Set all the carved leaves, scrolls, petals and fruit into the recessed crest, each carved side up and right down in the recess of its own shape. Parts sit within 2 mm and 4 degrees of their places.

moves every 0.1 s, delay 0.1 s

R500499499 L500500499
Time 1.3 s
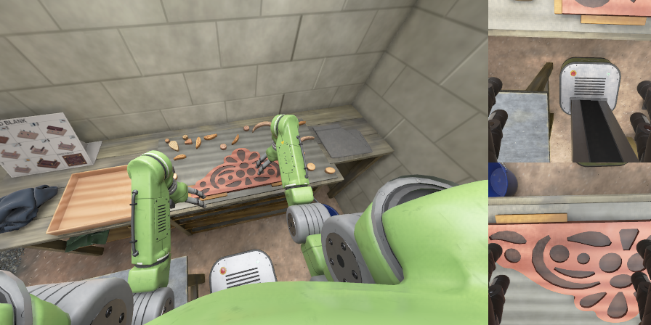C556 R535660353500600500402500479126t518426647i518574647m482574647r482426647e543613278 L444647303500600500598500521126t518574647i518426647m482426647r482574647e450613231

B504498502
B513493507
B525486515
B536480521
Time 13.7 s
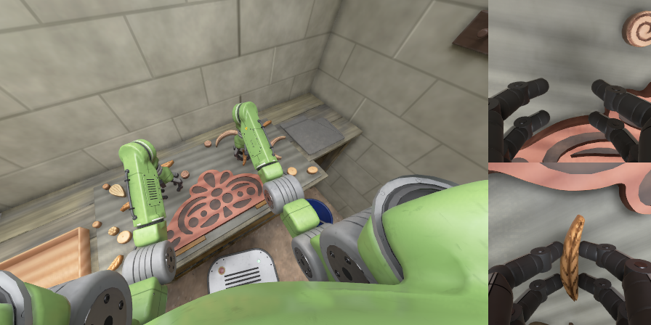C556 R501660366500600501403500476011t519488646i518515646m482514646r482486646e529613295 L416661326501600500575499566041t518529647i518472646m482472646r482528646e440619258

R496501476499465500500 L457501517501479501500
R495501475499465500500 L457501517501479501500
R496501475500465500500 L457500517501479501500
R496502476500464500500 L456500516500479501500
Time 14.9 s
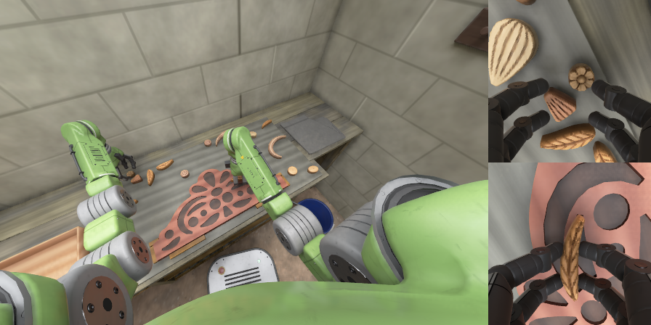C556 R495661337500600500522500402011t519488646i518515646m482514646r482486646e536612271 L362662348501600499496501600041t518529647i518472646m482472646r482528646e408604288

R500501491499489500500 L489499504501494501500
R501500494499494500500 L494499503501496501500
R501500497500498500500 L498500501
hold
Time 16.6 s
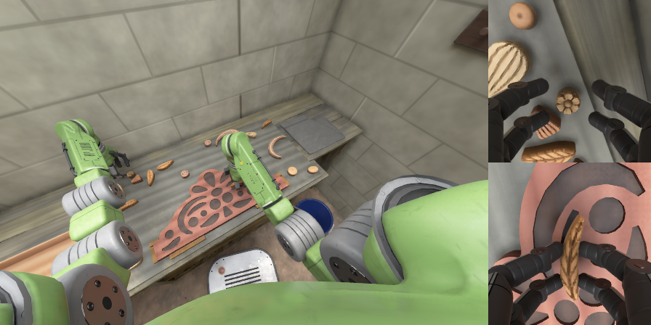C556 R494663334500600500538500408011t519488646i518515646m482514646r482486646e536614270 L357664350501600500487500599041t518529647i518472646m482472646r482528646e405602289

R501508500500495500500 L502513498
R501508500 L502511499
R501507500501499501500 L502510499
R501505499 L501507499
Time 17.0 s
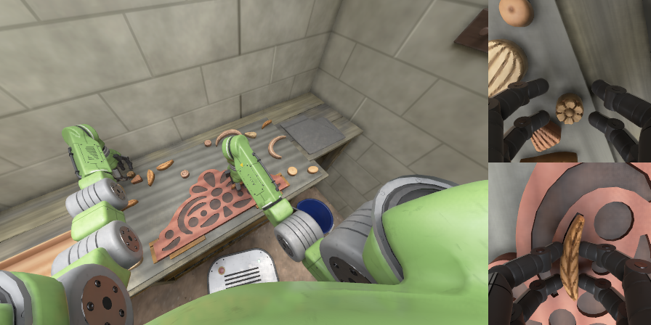C556 R494667334500600500543500410011t519488646i518515646m482514646r482486646e536616270 L357670349501600500487500599041t518529647i518472646m482472646r482528646e406604289

R502504499 L501505498
hold
R501500499 L502500499
hold
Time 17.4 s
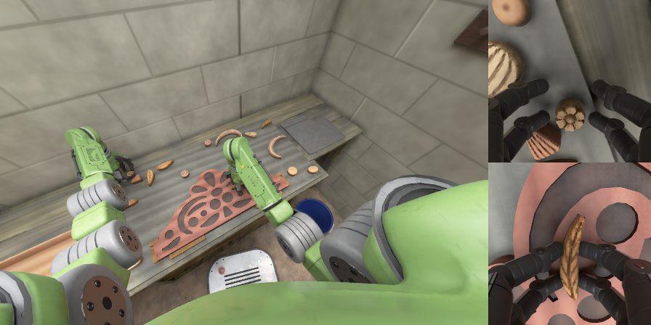C556 R494668334500600500543500410011t519488646i518515646m482514646r482486646e536616270 L357672349500600500487500599041t518529647i518472646m482472646r482528646e406604289

L501499499
hold
Rt500505498i501491497m501492497r501507497 L501499499t500495500i500504500m500504500r500496500
R501500499t500501500i500499500m500499500r500501500 L501500499
R501501499t500499500i500501500m500501500r500499500 Lt500495500i500504500m500504500r500496500
Rt500499500i500502500m500502500r500499500 L502500499t500496500i500504500m500504500r500496500
Rt500498500i500503500m500502500r500498500
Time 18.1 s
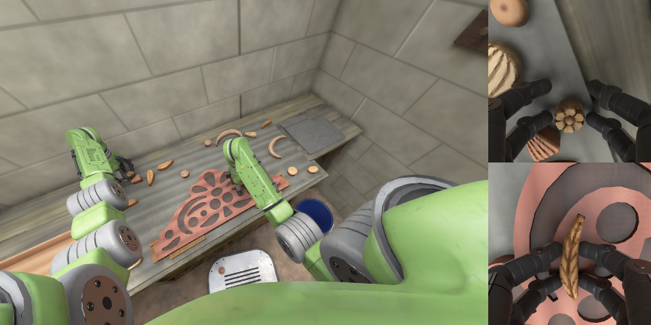C556 R494668334500600501543501410013t519486647i518516646m482515646r482484646e536616270 L357672349500600500487500599032t518523647i518476646m482476646r482525646e405604289

Rt500498500i500503500m500503500r500498500 Lt500494498i500508498m500508498r500492498
Rt500489500i500510500m500510500r500491500 Lt500491497i500513496m500514496r500486496
Rt500482500i500517500m500517500r500483500 Lt500491497i500513496
Rt500481499i500518500m500518500r500482500 Lt500504502i500496502m500501501r500499501
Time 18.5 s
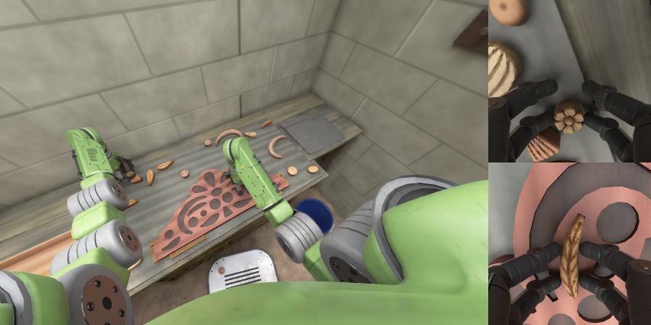C556 R494668334500600501543501410025t519480646i518521646m482520646r482480646e536616270 L357673349500600500487500599014t518515644i518485644m482478646r482522646e406604289

Rt500492500i500515500m500515500r500485500
R502498499t500501500i500510500m500510500r500497500 L501494499
R502493499r500503500 L501488498m500503500r500498500
R501487500500500500500i500497500m500496500r500505500 L501481499r500497499
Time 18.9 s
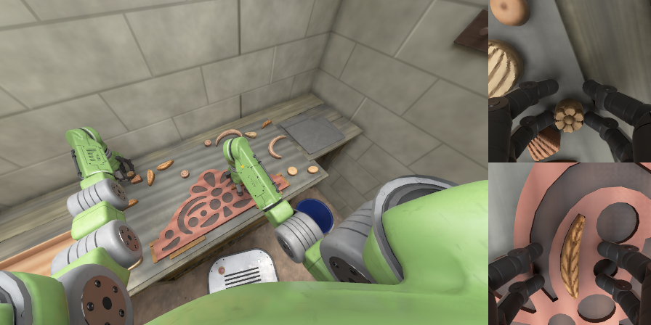C556 R495667334500600500543500410053t519469646i518537646m482537646r482465646e537616270 L357671349500600500487500599025t518521647i518480646m482477647r482523647e406604289

R501484499i500493500m500493500r500504500 L501475499r500496499
R504484500500502500500i500492500m500492500e498498504 L507476499m500504499
R509487501500505500500e500503503 L516481498r500496499
R516491503500508500500 L529487498499501500500
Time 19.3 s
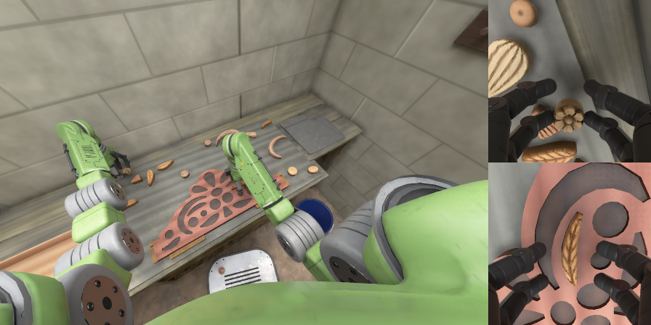C556 R496661334500600500541500409045t519470646i518532646m482531646r482470646e537615270 L359662349500600500487500599025t518521647i518479647m482477648r482523647e408603288

R524494506500512500500 L542491497500502500500m500505498r500495499
R530497507500516500500 L554496496500503500500
R534499508500519500500 L562498496m500505498
R537500509500520500500 L567499496499502500500r500494498
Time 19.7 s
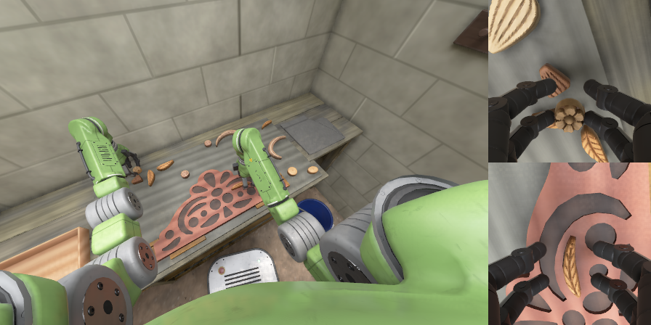C556 R506660337500600500521500402044t519470646i518530646m482530646r482470646e540616269 L379660348500600501490499599025t518521647i518479647m482478647r482523647e421612282

R537500510500520500500 L567500496499503499500m500505498
R537499510500520499500 L568500496499503499500
R537499509500520499500 L568500496499503499500m500506498r500494498
R536500508500520500500 L567500496
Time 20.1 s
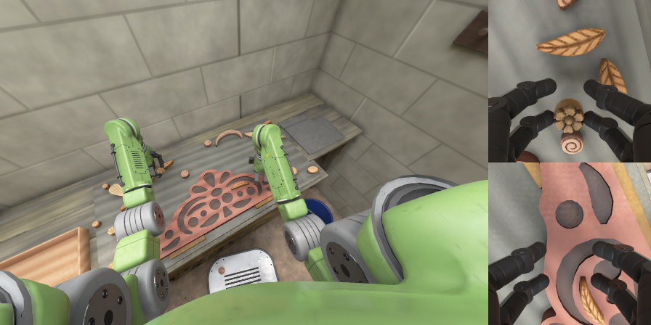C556 R522659342500600500490500401044t519470646i518530646m482530646r482470646e542617270 L408659347499600500494500600025t518521647i518479647m482477646r482522647e435618276

R536500509500521500500 L567500496500502499500
R537499509500521499500 L568500496500503499500m500507499r500494498
R537499508500520499500e506496506 L567500496499503499500r500493498e513503497
R536500508500520499500e506496506 L567500496499503499500
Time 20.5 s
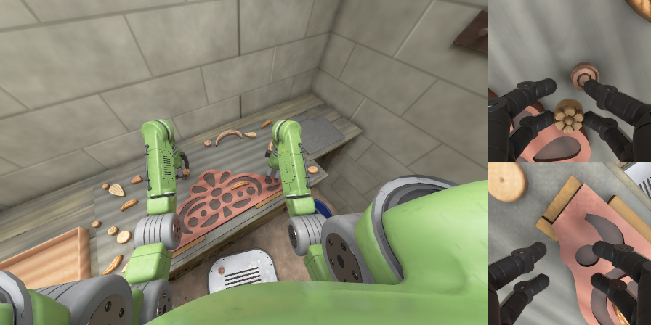C556 R538660346499600500459500409044t519470646i518530646m482530646r482470646e545616272 L437660345500600500497500600025t518521647i518479647m482477647r482522647e446620272

R536499508501520499500 L567500496500502500500m500508498
R536499508501520499500 L567500496500502500500
R536500508500520500500 L566500496500503499500
R536501508500520500500 L566501495500503499500
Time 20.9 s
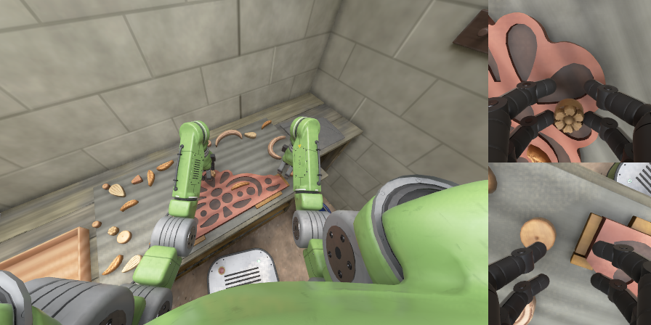C556 R554660350500600500433500426044t519470646i518530646m482530646r482470646e548617276 L466660344499600500501500600025t518521647i518479647m482478647r482522647e457621272

R536501507500520499500 L566501495500502499500m500509497r500492498
R536502507500520499500 L566501496500502499500
R536503508500520499500 L566502496500503499500
R534503507501519499500 L562502496m500509498
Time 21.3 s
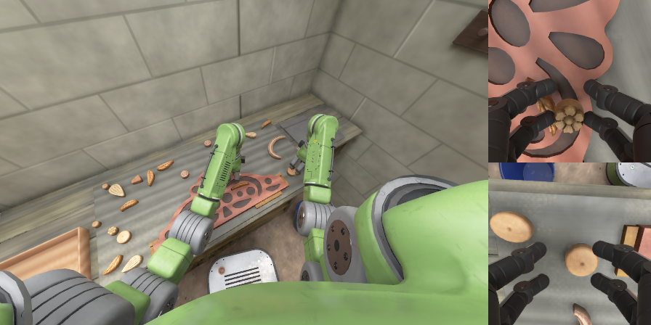C556 R571661354500600500413499450044t519470646i518530646m482530646r482470646e553617282 L496661342499600500505500600025t518521647i518479647m482478647r482522647e469621275

R529503506501517500500 L555502496500502498500
R524502505500514500500 L545501497501502498500r500491498
R518501503500511499500 L534501497501502499500
R512501501501508499500 L523501498
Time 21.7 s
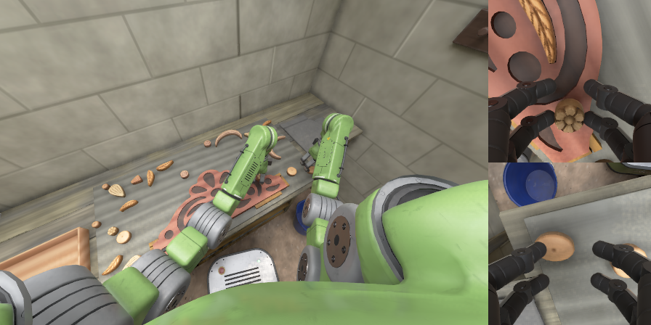C556 R583663357499600500404499472044t519470646i518530646m482530646r482470646e557618287 L518662341499600500508500600025t518521647i518479647m482478647r482522647e479619278

R507500501501505499500 L514500498
R504499500 L507500498m500510497r500490498
R501499499 Le501491501
R499499499500500500500 Lr500490497
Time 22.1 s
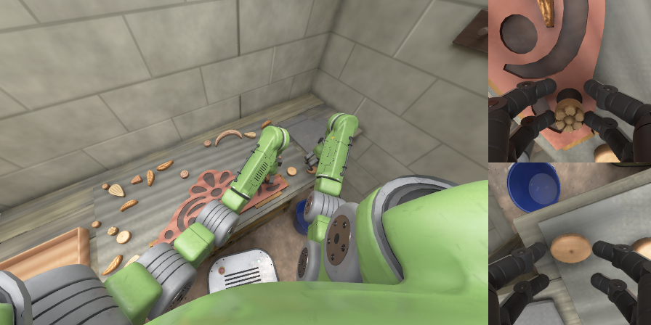C556 R586663357500600500402500479044t519470646i518530646m482530646r482470646e558618287 L525662340500600500508500600025t518521647i518479647m482478647r482522647e481617279

R499499499
hold
Lr500490497
hold
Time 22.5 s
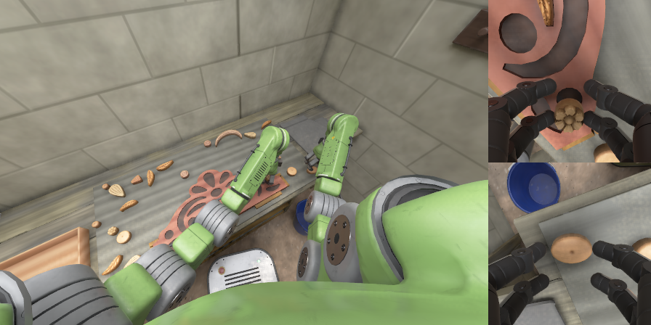C556 R586663358500600500402500479044t519470646i518530646m482530646r482470646e558618287 L525662340500600500508500600025t518521647i518479647m482478647r482522647e481617279

R498498498 L497499499m500511497
Lr500489496
L498499499m500511496
R499499499
hold
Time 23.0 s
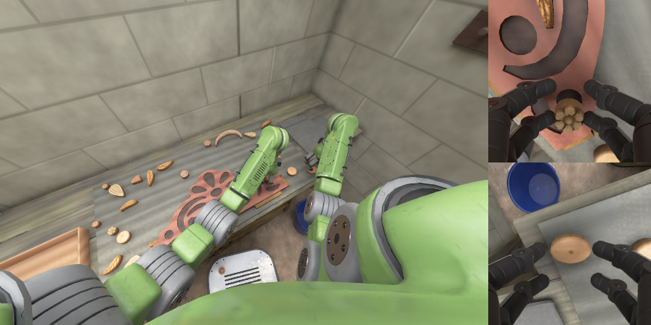C556 R586663357500600500402500479044t519470646i518530646m482530646r482470646e558618287 L524662340500600500508500600025t518521647i518479647m482478647r482522647e481617279

R499500499
R499504499 L499503499
R499509498 L499507499500499500500m500512496
R499512498 L499509498
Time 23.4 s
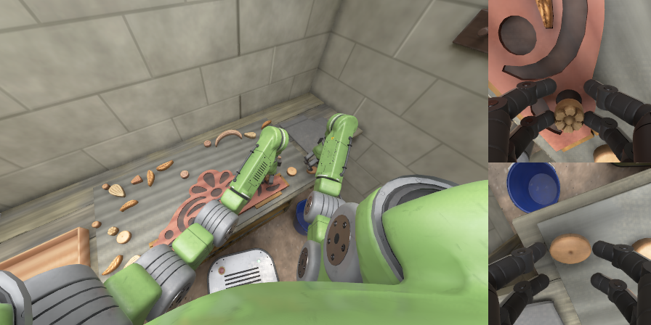C556 R586665357500600500402500478044t519470646i518530646m482530646r482470646e558620287 L524664340500600500508500600025t518521647i518479647m482478647r482522647e481618279

R499512498 L499509499500499500500
R499511499 L499508499r500488496
R499510499 L499506499
R499507499 L499505498
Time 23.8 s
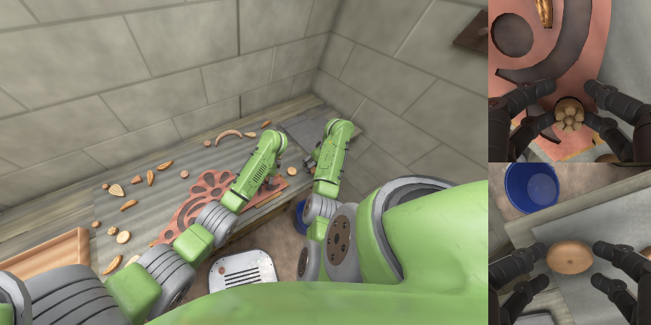C556 R586670357500600500402500479044t519470646i518530646m482530646r482470646e558622286 L524668340500600500507500600025t518521647i518479647m482478646r482522647e480620278

R499504499 L499503499
Lm500512497
hold
Lr500488496
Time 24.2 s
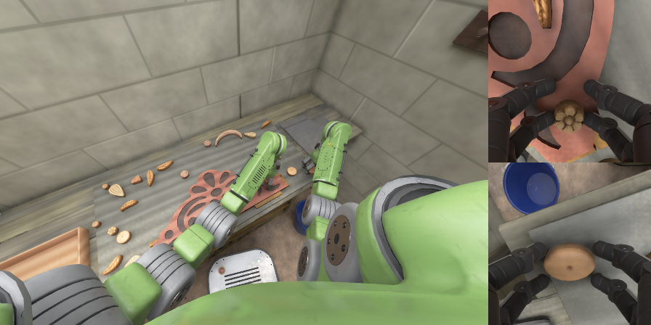C556 R586672357500600500402500479044t519470646i518530646m482530646r482470646e558623286 L524669341500600500507500600025t518521647i518479647m482478647r482522646e480620278

hold
Rt500502500i500499500m500499500r500502500 Lt500503500i500498500m500511497r500490497
R500500499t500507500i500493500m500493500r500507500 Lt500509499i500492500m500505497r500496497
R500501499t500504500i500496500m500496500r500504500 L499501498t500515499i500489500m500499498r500501498
Rt500504499i500494499m500494499r500506499 Lt500510500i500490500m500497498r500503498
R499500498t500501500i500500501m500500501r500501500 Lt500504500i500490500m500495499r500504499
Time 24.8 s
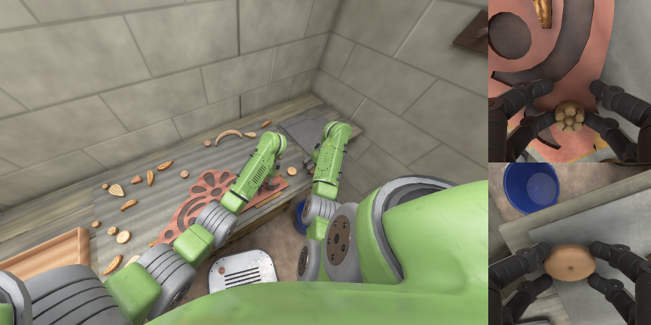C556 R586673357500600500402500479035t519475646i518526646m482525646r482475646e558623286 L524669341500600500507500600042t518532646i518474646m482477645r482523645e480620278

Rt500504501i500497501m500496501r500504501 Li500491501m500495500r500505500
Rt500499501i500497501m500501501r500499501 Li500494501m500493502r500507502
Ri500495500m500501500r500499500 Lt500499500i500500501m500493502r500507502
Rt500504499i500496499m500495499r500505499 Li500502500m500494502r500506502
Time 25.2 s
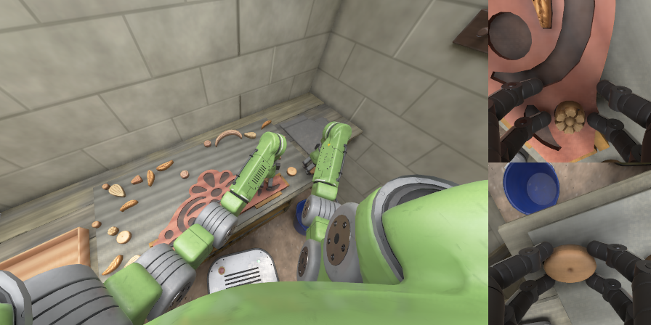C556 R586673357500600500402500479032t519476647i518524647m482525647r482476647e558623286 L524669340500600500507500600052t518533646i518465647m482472645r482528645e480620278

Rt500509498i500490497m500488497r500512497 Lm500494501r500505501
Rt500511497i500488496m500486496r500514496 Lm500495501
Ri500488496m500486496r500513496 Li500501500m500495501r500504501
R499498499t499509497m500486496 L499500499r500504501
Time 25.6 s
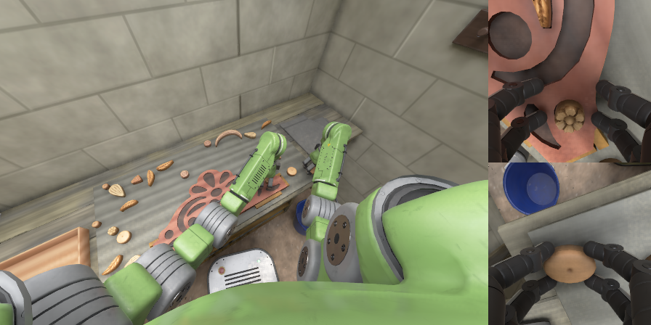C556 R586673357500600500402500479025t519479646i518520646m482522646r482480646e558623286 L524669341500600500507500600050t518533646i518467647m482468646r482532646e480620278

R499492499t499509497 L499496499m500496501
R499484499i500490497 L499491499
R500479499 L499485499m500501500r500499500
R499477499t499510497 L498483498
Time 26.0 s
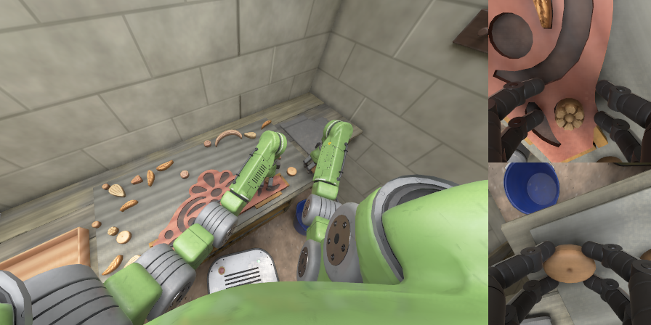C556 R586669357500600500402500479025t520479646i518520646m482522646r482480646e558621286 L524666340500600500507500600049t518533646i518467647m482465647r482535647e480619278

R494479498i500489497m500486496r500511497 L491485498500495500500m500503499
R487484496500499500500 L480489498500489500500r500498500
R479490494 L467493498500482500500
R472493493500498500500 L455495497500476500500
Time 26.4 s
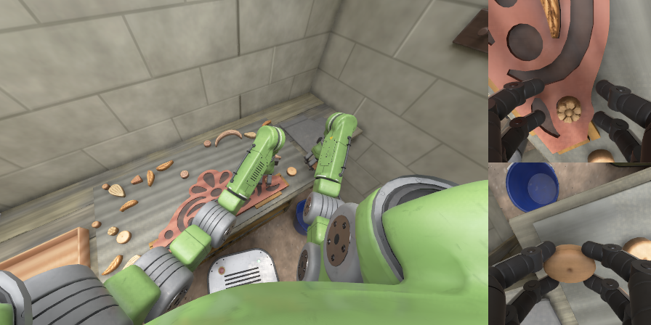C556 R582661356500600501403500478024t520479646i518520646m482522646r482481646e556618285 L518661340500600500495500600049t518533646i518467647m482467646r482533647e476619277

R466496491500497500500 L445497497500470500500
R461498490500497500500t499509497i500490497r500510497 L438499496500466500500
R460499490500497500500 L435500496499464501500
R459500490499497501500 L435500496499463501500
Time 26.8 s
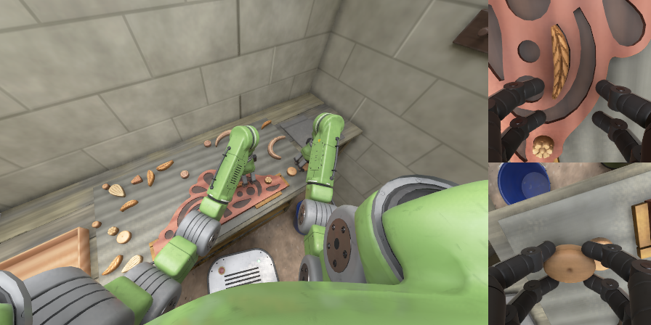C556 R567660353501600501403501474024t520479646i518520646m482522647r482481646e550620279 L493660339501600500450500587049t518533646i518467647m482468646r482532647e464624271

R460500490499497501500 L435500497500463501500
R460500490500497500500 L435500497500464501500
R460499489500497500500 L435500497499464501500
R460499489500497501500 L434500497499463501500
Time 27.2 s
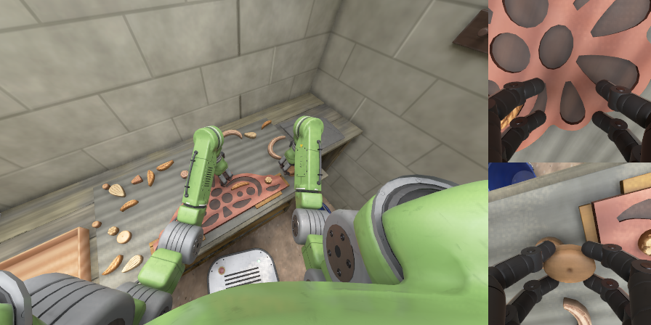C556 R549660349501600500405501469024t520479646i518520646m482522647r482481646e546621275 L465660338500600500412500547049t518533646i518467647m482468646r482532647e453625267

R460499490500497501500i501491497m501487495r501510497 L434500496500463500500
R461500489500497500500 L435500496500464501500
R461499489500497500500 L435500496500464501500
R461500489500497501500 L435499497500464501500
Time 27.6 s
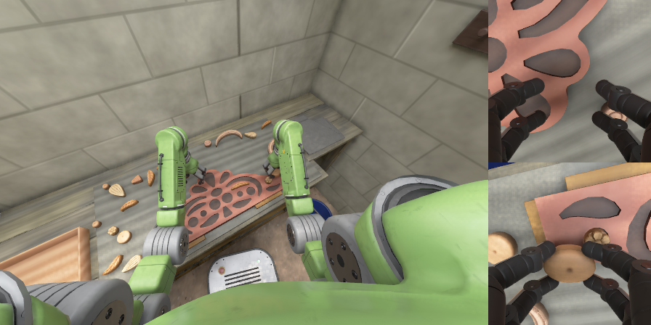C556 R532660345501600501406501465025t520479646i518520646m482522646r482481646e543622272 L437660337501600500400501493049t518533646i518467647m482468646r482532647e444625266

R461500488499497501500i501490497m501486496r501510497 L435499497500464501500
R461499488499497501500t498510497i501490497m501486496r501511497 L436500497500464501500
R461499488500497501500 L436500496500464501500
R461500488500497501500 L436499496500464501500
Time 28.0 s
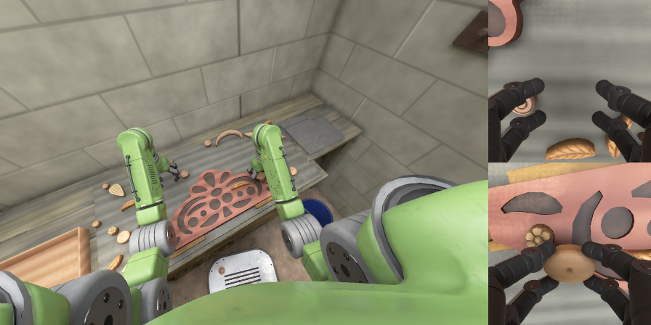C556 R514660340501600500408501461024t519479646i518520646m482522646r482481646e539623271 L408660336501600500419501441049t518533646i518467647m482468646r482532647e433625270

R461500488500497501500i501491497m501486495r501510496e492487499 L436499497500464501500
R462500488500497500500t499509497i501491498m501486496r501509497 L436499497500464501500
R462501487500497501500i501492498m501487496r501509497 L436499496500464501500
R462502487500497501500 L436499497500464501500
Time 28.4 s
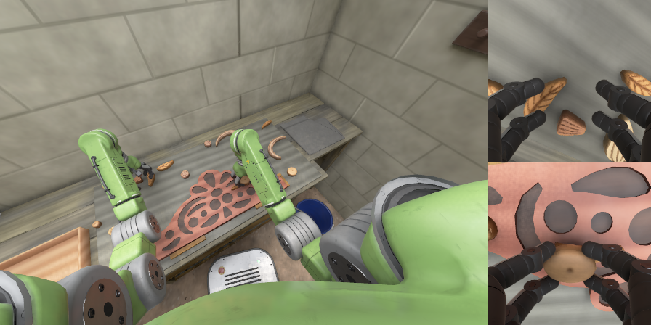C556 R497661335501600500410501457025t519479647i518520646m482522646r482481646e535620272 L380661334501600499462500407049t518533646i518467647m482468646r482532647e419624276

R462502488500497501500t499508497i501492497m501487496r501508497 L436499497501464502500
R463501488500497501500i501492497m501487496r501508497 L438499497501464502500
R467501489500497501500i501492497m501487496r501508497 L444499497501468501500
R471502490t499509497i501491497m501486495r501509497 L450498498501472501500
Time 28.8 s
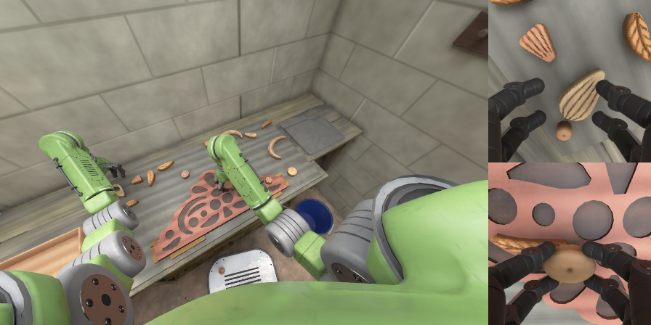C556 R480662329501600500412501453025t519479646i518520646m482522646r482481646e528621274 L352661333501600499516499401049t518533646i518467647m482468646r482532647e403614280

R477502492500498501500t499510497i501489497m501485495r501511497 L461498499501477502500
R483501494i501489496m501484494r501511496 L471498500501483502500
R490500496t499511496i501489496m501484494r501511496 L482498500500489501500
R494500497500499501500i501489497m501484495r501511497 L490498500500493501500
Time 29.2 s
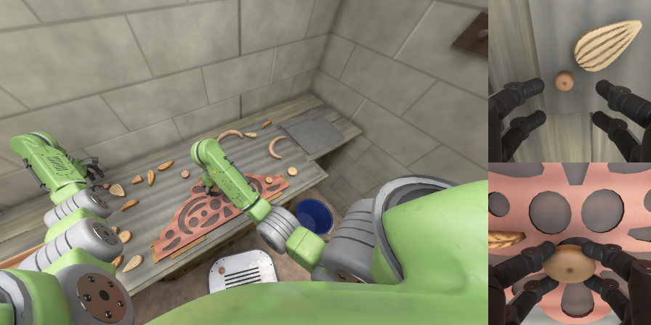C556 R471663327500600500413500451024t519479646i518519646m482522646r482481646e524621275 L336662332501600500546499411049t518533646i518467647m482468646r482532647e393602282

Ri501490497m501485495r501511496
Ri502490497m501485495r502511497
Ri502489497m502485495r502511497 L501498499
Rt498510497i502489497m502485495r502511497
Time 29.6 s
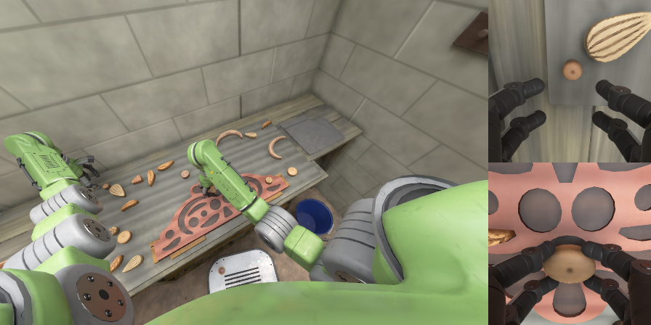C556 R469663326500600500413500450024t520479646i518519646m482522646r482481646e524622275 L333662332500600500550499413049t518533646i518467647m482468646r482532647e392601283

R501499499i502490497m502485495r502511496
Ri502490497m502485495r502511496
R502499499i502491497m502486495r502510496 L503498499
Rt499509497i502492497m502486496r502509497 L504498499
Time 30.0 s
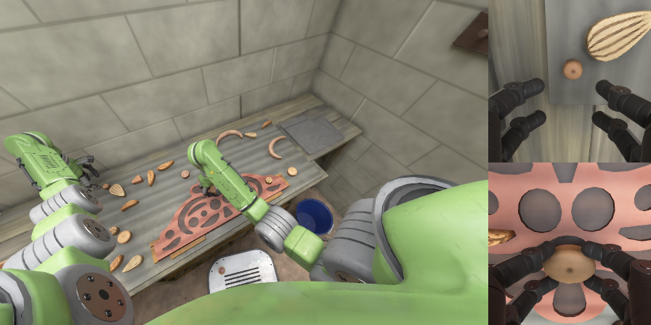C556 R469663326500600500413500450024t519479647i518519646m482522646r482481646e524622275 L333661332500600500550500413049t518533646i518467647m482468646r482532647e393601282

Ri502492497m502486496r502509497
Ri502491497m502486496r502509497
R502500499t498510497i502491497m502486495r502510497 L502499499
Ri502491497m502485495r502510497
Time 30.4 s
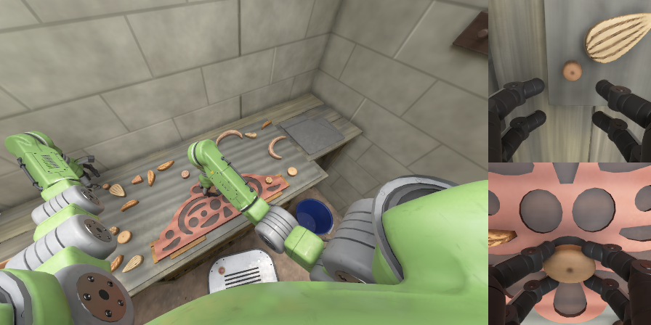C556 R469663326500600500413500450025t519479647i518520646m482522646r482481646e524622275 L334661333500600500550500413049t518533646i518467647m482468646r482532647e393601282

R502500500500499500500i502491497m502485495r502510497 Lt500497500i500504500m500503500r500495499
R502502499500497500500i502491497m502485495r502510497 L502498499500503500500t500496500i500505500m500505500r500494499
R502505499500495500500i502491497m502486495r502510497 L502501499500507500500t500496501i500505500
R502507499500495500500i502491497m502486495r502509497 L502507499501509500500t500496500i500505500m500505500r500496500
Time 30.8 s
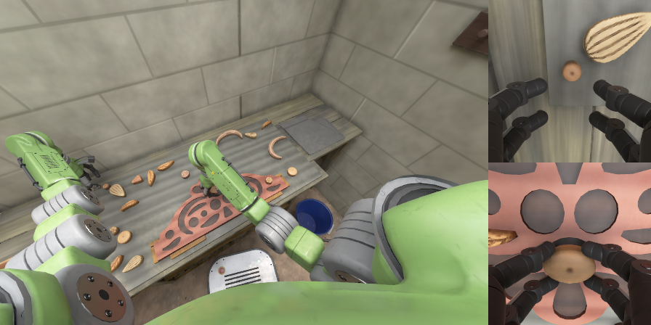C556 R470664326500600500416500446025t519479647i518520646m482522646r482481646e525622275 L334662333500600500545500411041t518529646i518471647m482471646r482528646e393601283

R501507499500497500500i502492497m502486495r502509497 L502513499501509500500t500499500i500502500m500502500r500498500
R501507499500498500500i502492497m502486495r502509497 L502516498500507500500t500495499i500508498m500507499r500492499
R501506499i502491497m502486495r502510497 L502516499500504501500t500498500i500501500m500501500r500499500
R501505499i502491498m502485495r502510497 L502514499500502501500t500496499i500506499m500505499r500495499
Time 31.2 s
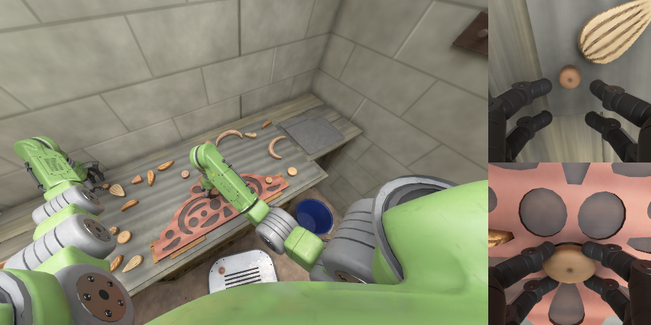C556 R470668326500600500418500443025t519479647i518520646m482522646r482481646e525624275 L334669333500600500536500407032t518525646i518477646m482476646r482522646e393602282

R502504499t499510496i502491498m502485495r502510497 L502511499t500500501i500498501m500499501r500503501
R502502499i502491497m502485495r502510497 L502507499
R501501499i502491497m502485495r502510497 L502504499
Ri502490497m502485495r502510497 Lm500499500
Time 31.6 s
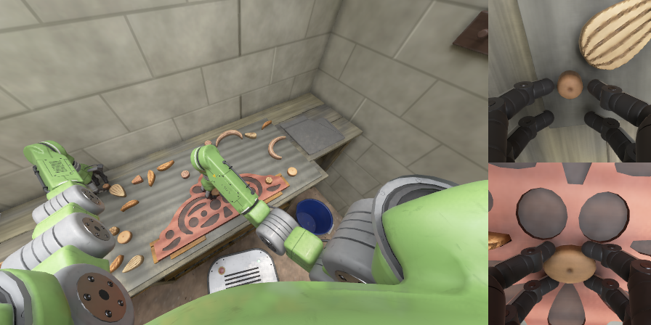C556 R470669326500600500418500443024t519479646i518519646m482522646r482481646e525625275 L334673333500600500535500406033t518525647i518476647m482476647r482525647e393601283

Rt499511496i502489496m502484494r502512496
Ri502489496m502483494r502512496
Ri502489496m502483494r502512496
Rt498512496i502489497m502483494r502512496
Rt499511496i502490497m502485495r502511496 Lt500497500i500501500m500501500r500498500
Rt499505499i501496499m501493498r501505499 L501499498t500494500i500505500m500505500r500495500
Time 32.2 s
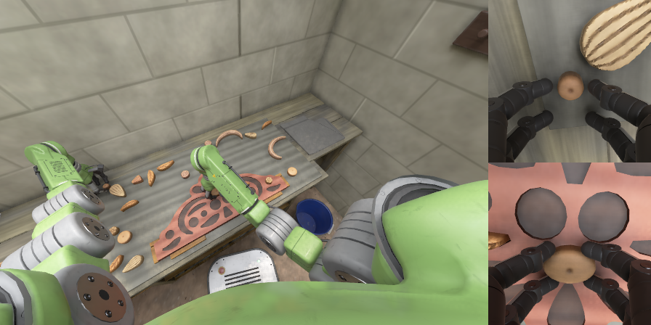C556 R470669326500600500418500443024t519479646i518519646m482522646r482481646e525625275 L334673333500600500535500406033t518524647i518476647m482475647r482525647e393601283

R502500499t500499500i500500499m500500501r500499500 L501500498t500494500r500495500
Rt500499500i500501500m500501500 Lt500494500i500505500m500505500r500495500
R501500499t500498500i500501500m500501500r500498500 Lt500495500i500505500m500505500r500494500
Rt500498500i500502500m500502500r500498500 Lt500499499i500501500m500505500
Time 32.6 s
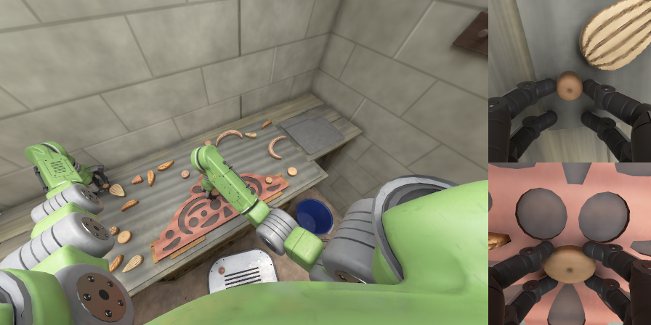C556 R470669326500600500418500443028t520477647i518521646m482523646r482479646e525625275 L334674333500600500535500406023t518518648i518479647m482481647r482519647e393601283

Rt500496500i500504500m500504500r500496500 Lt500496498i500505498m500503499r500496499
Rt499493500i500509500m500508500r500491500 Lt500491497i500512496m500508497r500492497
Rt499492500i500510500m500509500r500490500 Lt500487495i500517493m500513494r500487494
Rt499493500i500506500m500508500r500491500 Lt500487495i500518493m500512495r500488494
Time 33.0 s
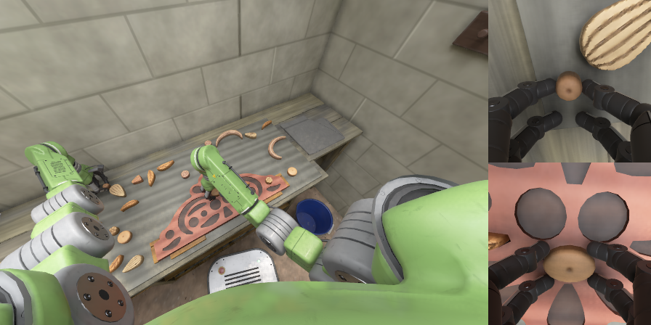C556 R470669326500600500418500443042t519471647i518528646m482529646r482472646e525625275 L334674333500600500535500406021t518517647i518480647m482489644r482510644e393601283

Rt499499500i500502500m500506500r500493500 Lt500487495i500519493m500509497r500491496
R501497499t500502500i500499500 L502493499m500504499r500496499
R501491499 L502486499i500518494
R501486500m500497500r500502500 L502479499t500488496m500503499
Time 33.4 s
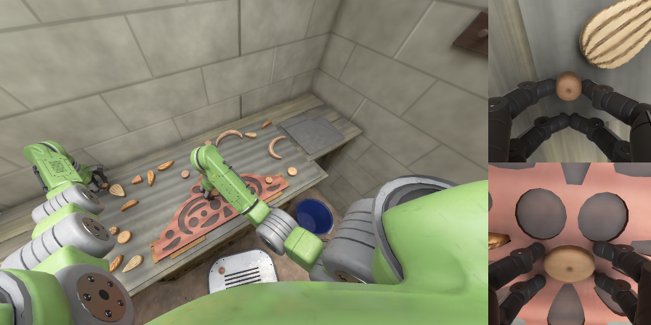C556 R470668326500600500418500443044t519470647i518530646m482534646r482466646e525624275 L334671333500600500535500406020t518517647i518480646m482493643r482506643e393602282

R502483500m500496500r500504500 L503476498t500489496i500517494m500502499r500497499
R505484500500499500500m500496500 L508477498500504500500i500516495m500501499r500498499
R508488501500497500500 L516482497500509500500t500490497i500515496r500499500
R514492504500494500500 L525488497500517500500i500514496m500501500
